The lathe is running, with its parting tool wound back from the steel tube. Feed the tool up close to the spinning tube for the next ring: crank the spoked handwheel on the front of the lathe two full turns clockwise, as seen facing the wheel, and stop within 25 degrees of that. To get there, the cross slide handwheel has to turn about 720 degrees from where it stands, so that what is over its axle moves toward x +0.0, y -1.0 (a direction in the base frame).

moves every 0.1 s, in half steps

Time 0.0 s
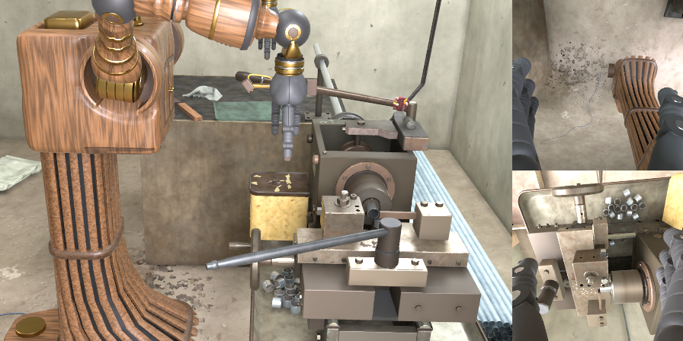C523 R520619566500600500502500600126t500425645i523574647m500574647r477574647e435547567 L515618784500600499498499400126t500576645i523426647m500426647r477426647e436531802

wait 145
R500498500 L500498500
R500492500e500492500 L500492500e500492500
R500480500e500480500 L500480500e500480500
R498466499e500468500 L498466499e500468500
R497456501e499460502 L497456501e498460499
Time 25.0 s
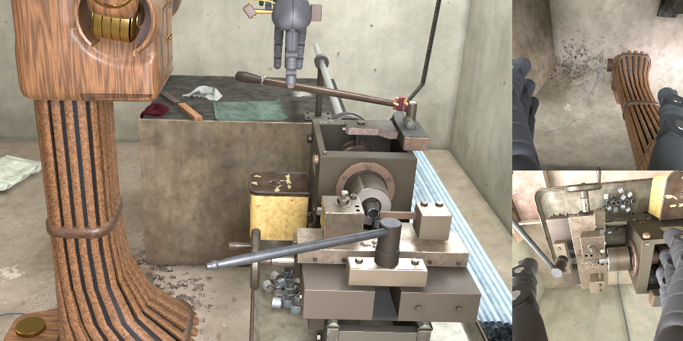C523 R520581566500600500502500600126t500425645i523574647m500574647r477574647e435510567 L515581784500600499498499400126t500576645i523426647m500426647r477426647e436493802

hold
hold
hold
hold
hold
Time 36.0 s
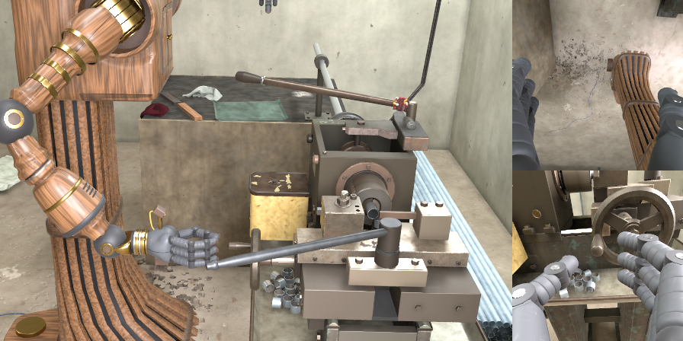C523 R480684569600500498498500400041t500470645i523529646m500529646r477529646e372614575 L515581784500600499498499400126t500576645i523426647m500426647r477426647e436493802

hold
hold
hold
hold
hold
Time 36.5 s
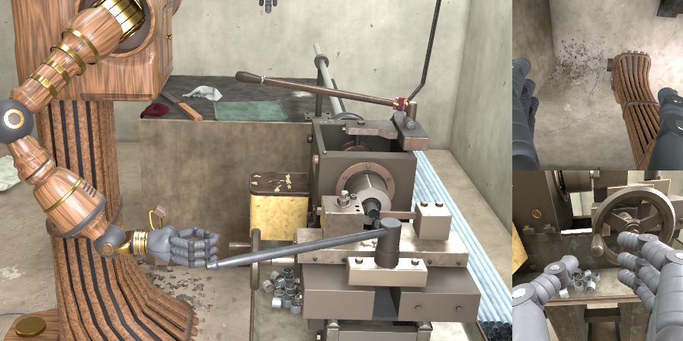C523 R480684569600500498498500400041t500470645i523529646m500529646r477529646e372614575 L515581784500600499498499400126t500576645i523426647m500426647r477426647e436493802

hold
hold
hold
hold
hold
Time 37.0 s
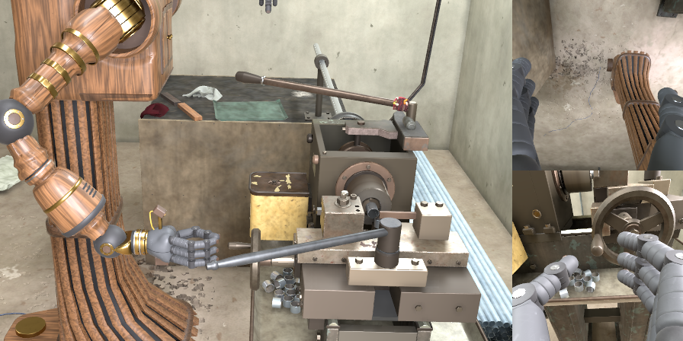C523 R480684569600500498498500400041t500470645i523529646m500529646r477529646e372614575 L515581784500600499498499400126t500576645i523426647m500426647r477426647e436493802

hold
hold
hold
hold
hold
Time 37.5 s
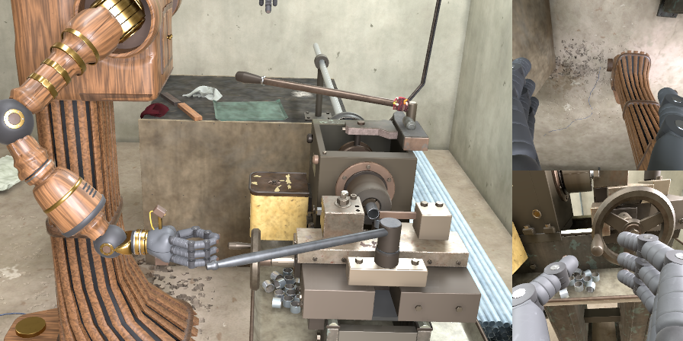C523 R480684569600500498498500400041t500470645i523529646m500529646r477529646e372614575 L515581784500600499498499400126t500576645i523426647m500426647r477426647e436493802

hold
hold
hold
hold
hold
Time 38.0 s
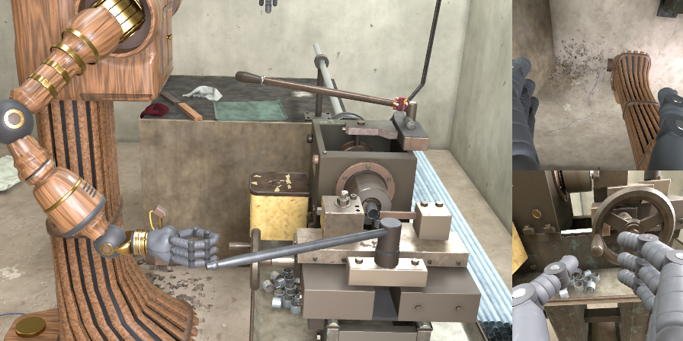C523 R480684569600500498498500400041t500470645i523529646m500529646r477529646e372614575 L515581784500600499498499400126t500576645i523426647m500426647r477426647e436493802

hold
hold
hold
hold
hold
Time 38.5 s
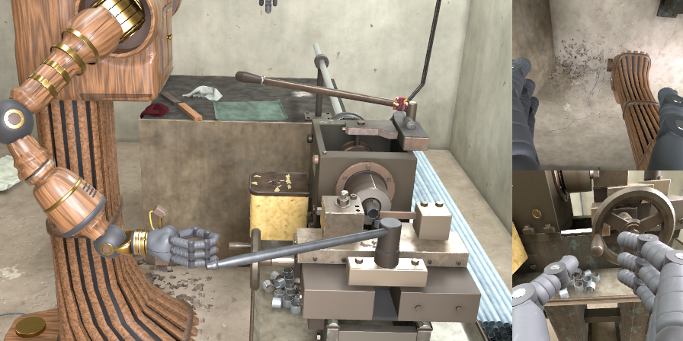C523 R480684569600500498498500400041t500470645i523529646m500529646r477529646e372614575 L515581784500600499498499400126t500576645i523426647m500426647r477426647e436493802

hold
hold
hold
hold
hold
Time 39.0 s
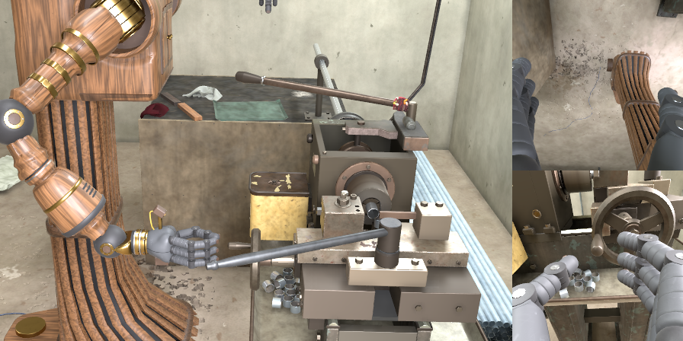C523 R480684569600500498498500400041t500470645i523529646m500529646r477529646e372614575 L515581784500600499498499400126t500576645i523426647m500426647r477426647e436493802

hold
hold
hold
hold
hold
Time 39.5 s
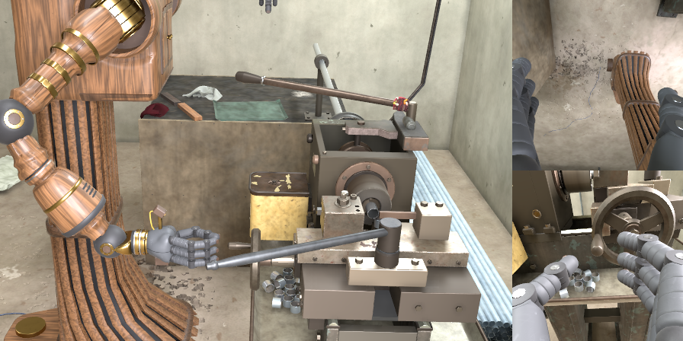C523 R480684569600500498498500400041t500470645i523529646m500529646r477529646e372614575 L515581784500600499498499400126t500576645i523426647m500426647r477426647e436493802

hold
hold
hold
hold
hold
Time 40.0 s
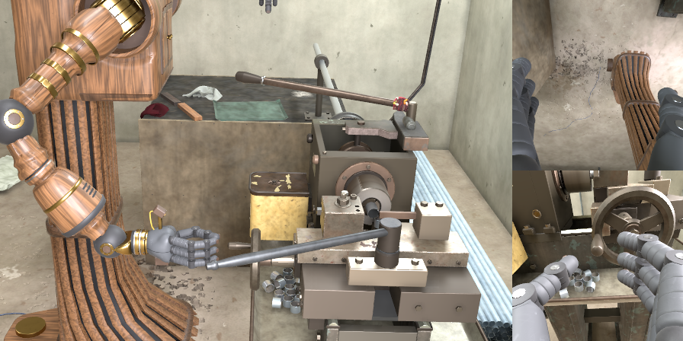C523 R480684569600500498498500400041t500470645i523529646m500529646r477529646e372614575 L515581784500600499498499400126t500576645i523426647m500426647r477426647e436493802

hold
hold
hold
hold
hold
